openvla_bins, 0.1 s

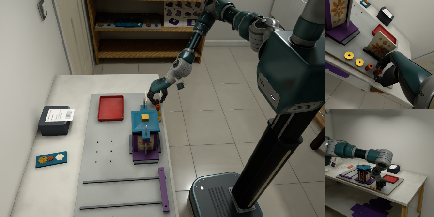R -26 -38 1256, -6 70 71, -99 3 -12, 21, tips 15 29 124, 24 65 125, 6 65 125, -10 41 60, -22 39 54. Base. Camera 916, 6 -70 -71

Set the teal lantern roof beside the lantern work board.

128 124 125 128 128 128 89 128 128 128 128 128 128 128 128 128 128 127 130 128 128 129 128 128 128
